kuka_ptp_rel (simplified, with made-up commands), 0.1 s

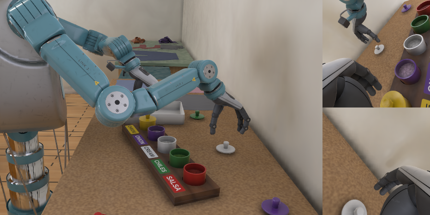R joints 36 32 -11 83 23 -74 19, 585 -393 77, 0 0 -100, 97 -23 0, 80, tips 15 -1 124, 22 94 125, 4 94 126. L joints 71 -4 -86 92 35 -75 57, 403 -169 111, 0 0 -100, -77 64 0, 36, tips 15 -22 124, 21 -72 125, 4 -72 125. Torso joints 358. Base. Camera -26 -1120 458, 43 84 -32, 89 -45 3

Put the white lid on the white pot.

R: PTP_REL {A1 -0.05, A2 0.01, A3 0.01, A4 0.08, A5 -0.01, A6 -0.01, A7 0.03}
L: PTP_REL {A1 0.54, A2 2.00, A3 0.35, A4 3.09, A5 0.14, A6 -1.64, A7 1.58}
L: GRIP(35.7)
